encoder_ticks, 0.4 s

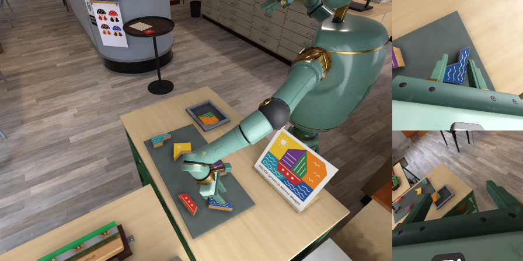R joints 88 55 -40 137 -127 91 21, 416 -129 479, 65 57 -50, 61 -79 -12, 110. L joints 64 95 -104 62 141 -98 16, 117 686 69, -44 -24 -87, -46 89 -2, 39. Torso joints 362. Base. Camera -83 1096 849, 44 -56 -70, -79 -61 -1
3051,2669,1590,3603,606,3087,2287,110,2775,3128,862,2753,3654,936,2235,39,362,0,0,2048

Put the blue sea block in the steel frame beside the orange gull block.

3053,2668,1590,3601,606,3089,2286,110,2754,3108,844,2684,3696,928,2197,39,362,0,0,2048
